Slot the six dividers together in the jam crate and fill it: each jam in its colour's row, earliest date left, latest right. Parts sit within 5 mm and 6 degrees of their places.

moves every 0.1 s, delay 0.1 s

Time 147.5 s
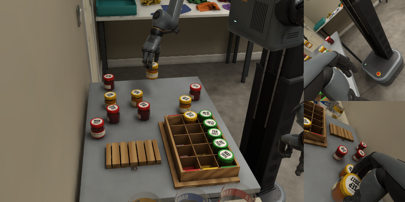C532 R500656580496600499450497414047t516515623i526578625m506577625r486542557e552551657 L611667423500600499512499401060t516492624i527415625m506415625r487460567e658552428

R500499486
R497497473500501500500
R498496456500502500500
R501496447
R503497445500501501500
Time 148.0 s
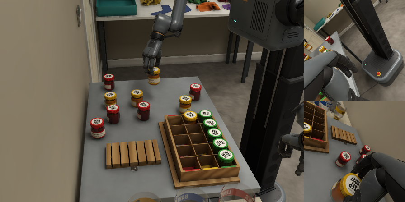C532 R502657568499600500450500414047t516514623i526578625m506577625r486543556e550569658 L611667423500600499512499401060t516492624i527415625m506415625r487460567e658552428

R507497446500502501500
R511498448
R515499449499502500500
R519499450499503500500
R522499452
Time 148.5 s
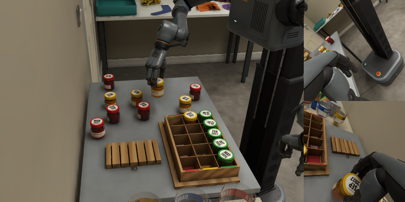C532 R505657539499600501447500415047t516514623i526578625m506577625r486543556e542601644 L611667423500600499512499401060t516492624i527415625m506415625r487460567e658552428

R525499453500502501500
R527499455500503501500
R530499456
R533499458499502500500
R535499460
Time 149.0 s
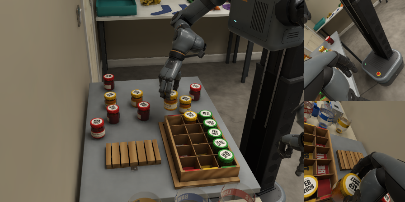C532 R521657510498600501443499418047t516514623i526578625m506577625r486543556e538619620 L611667423500600499512499401060t516492624i527415625m506415625r487460567e658552428

R536499464500502500500e503515459
R535499468500502500500e504512462
R529499476e505509471
R520499485
R510499493
